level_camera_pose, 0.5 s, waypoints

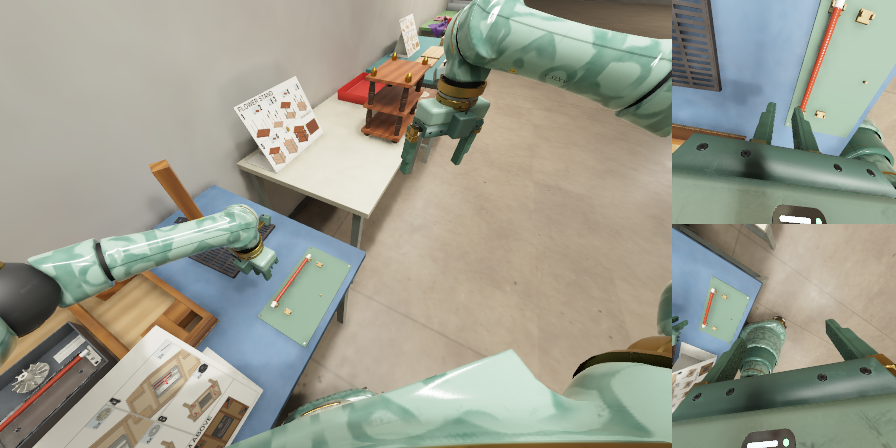R 199 274 398, 0 100 0, 97 0 26, 110. L -202 560 295, 0 100 1, 88 0 -48, 24. Base. Head -15 50. Camera 665, 0 77 64, 100 0 0
R550569349500600500597500526110 L450640324500600501588500452024 B500500500 E500500

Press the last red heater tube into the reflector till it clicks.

L463650323501600501588500452027
